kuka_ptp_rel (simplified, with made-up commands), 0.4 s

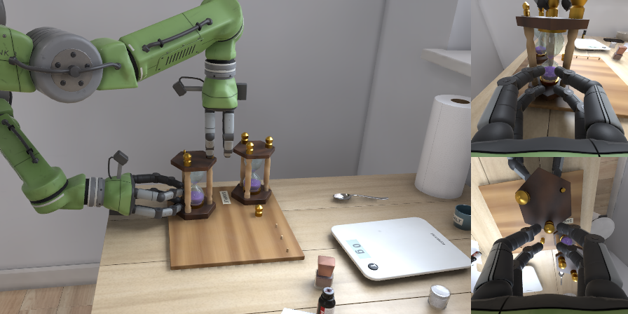R joints -33 21 43 41 131 133 79, 525 89 158, 0 0 -100, 9 100 0, 23, tips 18 -20 147, 18 19 147, -18 19 146, -18 -20 147. L joints -51 -18 -7 94 69 66 2, 437 85 49, 98 11 -16, 11 -99 1, 13, tips 18 15 146, 18 -15 146, -18 -15 147, -18 15 147. Torso joints 727. Base. Camera 414 -733 506, 16 90 -41, 99 -16 4

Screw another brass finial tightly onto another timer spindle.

R: PTP_REL {A1 -1.52, A2 -0.20, A3 5.40, A4 -7.71, A5 2.28, A6 -3.79, A7 -42.87}
R: GRIP(23.0)
L: PTP_REL {A1 -0.01, A2 -0.08, A3 -0.14, A4 0.54, A5 0.22, A6 -0.01, A7 -0.39}
L: GRIP(14.0)
SET_torso({t1 -1.8})
